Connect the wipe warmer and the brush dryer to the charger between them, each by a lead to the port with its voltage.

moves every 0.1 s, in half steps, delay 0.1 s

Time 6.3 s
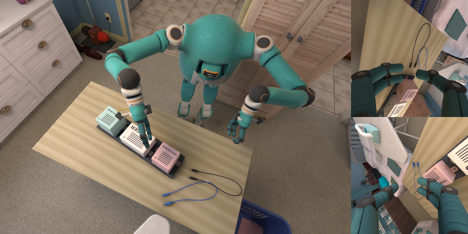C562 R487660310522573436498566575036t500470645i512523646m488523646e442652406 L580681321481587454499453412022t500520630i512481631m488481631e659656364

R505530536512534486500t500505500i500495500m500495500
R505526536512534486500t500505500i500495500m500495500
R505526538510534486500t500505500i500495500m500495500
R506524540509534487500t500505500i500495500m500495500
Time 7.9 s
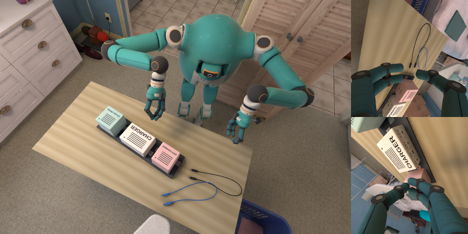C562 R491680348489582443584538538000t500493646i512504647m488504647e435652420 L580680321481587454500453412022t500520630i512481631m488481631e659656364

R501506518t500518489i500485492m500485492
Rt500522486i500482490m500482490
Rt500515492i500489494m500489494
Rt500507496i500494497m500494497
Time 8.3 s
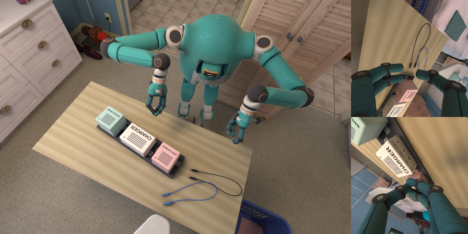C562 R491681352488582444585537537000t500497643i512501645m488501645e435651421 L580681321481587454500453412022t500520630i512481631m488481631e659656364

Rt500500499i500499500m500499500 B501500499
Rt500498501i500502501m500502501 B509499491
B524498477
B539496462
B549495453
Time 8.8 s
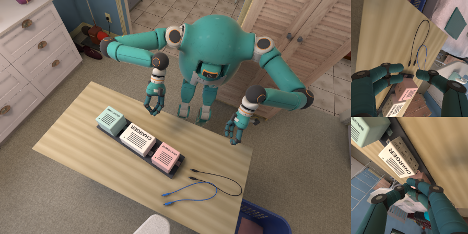C562 R485680350486582444587538533000t500494644i512503646m488503646e431651421 L573680316479586454496452412022t500520630i512481631m488481631e651655350

B551495451
B545496456
B532497468
B514498485
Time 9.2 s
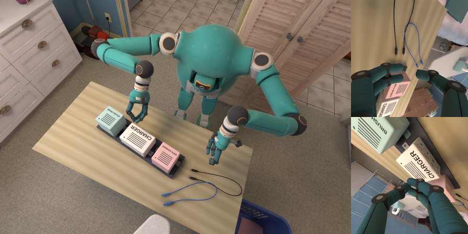C562 R466681341479582447591537521000t500494644i512503646m488503646e423651420 L548681295473587458484453413022t500520630i512481631m488481631e632655322

hold
hold
hold
hold
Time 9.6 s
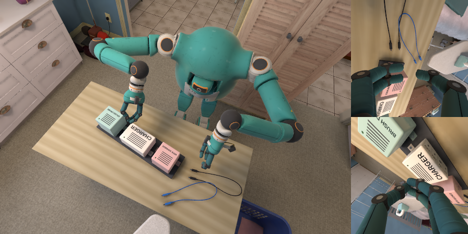C562 R464681342478582447591537519000t500494644i512503646m488503646e422651421 L545680295473586458482452414022t500520630i512481631m488481631e631655321

Ri500499500m500499500
hold
hold
L500512500502500499500
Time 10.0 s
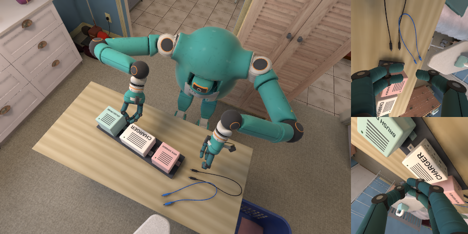C562 R464681342478582447591537519000t500494644i512503646m488503646e422651420 L545680294473587458482453414022t500520630i512481631m488481631e631655321

L501526498503500497500
Rt500501499 L501546496510500493500
L501562496519500488500
L501578496526500482500
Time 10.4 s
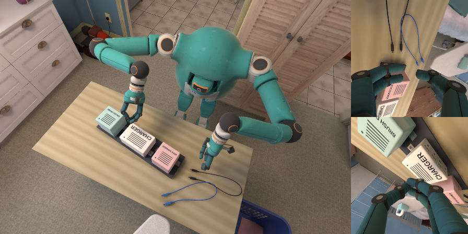C562 R464681342478582447591537519000t500494644i512502646m488502646e422651420 L545688294476590463481458411022t500520630i512481631m488481631e629659321

Rt500501500 L502586493529500479500
L500590494530498481500
L501590496528498481500
L501584498524500482500
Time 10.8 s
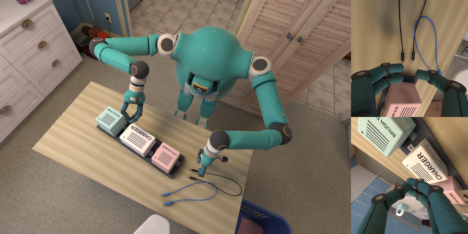C562 R464681342478582447591537519000t500494644i512502646m488502646e422651420 L546707293490598484477482404022t500520630i512481631m488481631e621665321

L499572498519500486500
L499552498510500493500
L500534500
L500516500
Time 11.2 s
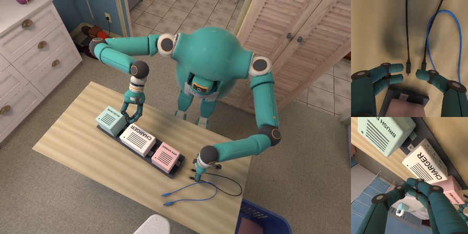C562 R464681342478582447591537519000t500494644i512502646m488502646e422651420 L546721292499600495476495403022t500520630i512481631m488481631e616670321

hold
hold
L500500500
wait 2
L499504504494500502500
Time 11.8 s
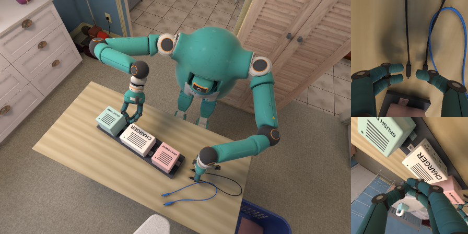C562 R464681342478582447591537519000t500494644i512502646m488502646e422651420 L546722292499600495476495403022t500520630i512481631m488481631e616670321

L498510507490500503500
L497516509486500502500
L497520511486500502500
L498522509490500503500
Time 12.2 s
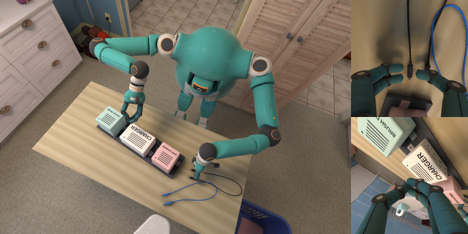C562 R464681342478582447591537519000t500494644i512502646m488502646e422651420 L546725294497599486476485404022t500520630i512481631m488481631e619673322

L499518504
hold
hold
L501500504504500499500
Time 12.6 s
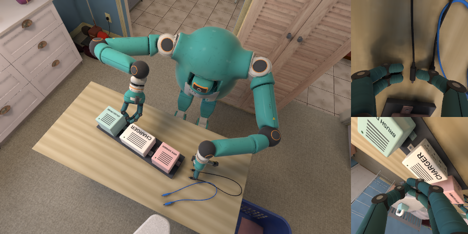C562 R464681342478582447591537519000t500494644i512502646m488502646e422651420 L545728295496599484476484404022t500520630i512481631m488481631e620674322

L502502508510500497500
L503502511514500498500
L502502514516500497500
L504502513513500496500
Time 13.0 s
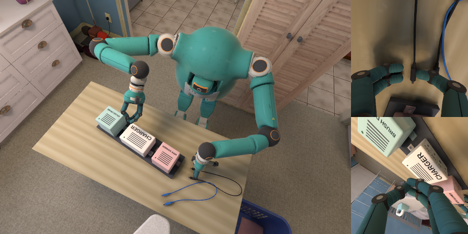C562 R464681342478582447591537519000t500494644i512502646m488502646e422651420 L546728297498600493476493403022t500520629i512481631m488481631e618674322

L503502511510500497500
L503502503
L503502495500500500500
L501502489496500501500
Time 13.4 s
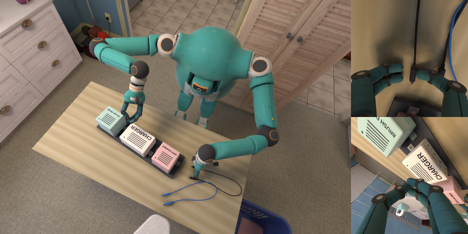C562 R464681342478582447591537519000t500494644i512502646m488502646e422651420 L547728298499600497476497403022t500520629i512481631m488481631e618674322

L501504489
L502506491498500501500
L501506496498500501500
hold
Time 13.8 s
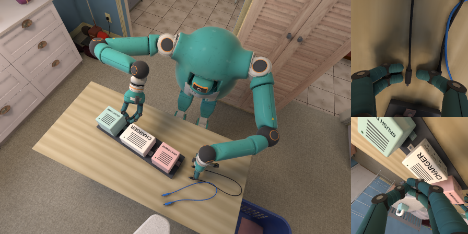C562 R464681342478582447591537519000t500494644i512502646m488502646e422651420 L547729296498600495476495403022t500520629i512481630m488481630e618674322

hold
Lt500494500i500505500m500505500
L499500498
hold
L500500500t500497500i500505500m500505500
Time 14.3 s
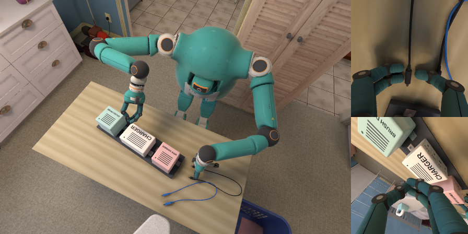C562 R464681342478582447591537519000t500494644i512502646m488502646e422651420 L547729296499600495476495403014t500516629i512485630m488485630e618674322

Lt500498500i500505500m500505500
Lt500497500
Lt500502500i500505500m500499500
Li500505500m500499500
